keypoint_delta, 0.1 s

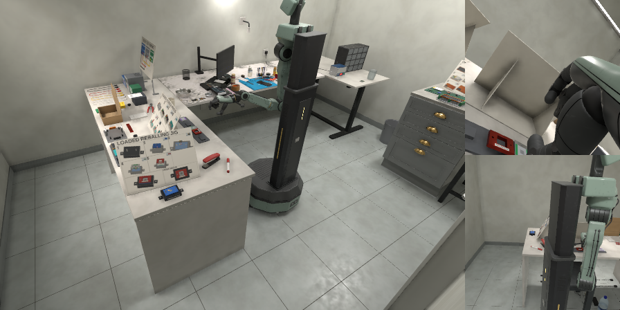R -107 852 1732, -62 76 -22, -70 -65 -29, 35, tips 20 19 135, 21 93 136, 8 52 89, -13 48 80. Base. Camera 1019, 2 58 81, 100 -4 0

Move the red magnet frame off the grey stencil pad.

R500500500497497498503503501t500500500m500500500r500500501 B539501534
